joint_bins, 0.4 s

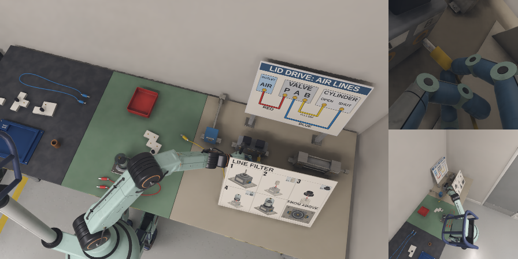R joints 43 38 91 -125 28 -127, 448 -592 48, 29 -86 -41, -93 -35 9, 15, tips 0 28 101, 6 3 141, -12 -1 144. Torso joints 154. Base. Camera -8 -423 1408, 37 11 -92, 27 -96 0

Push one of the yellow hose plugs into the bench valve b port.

125 130 122 140 129 118 28 128 128 128 128 128 128 128 128 128 128 128 128 128
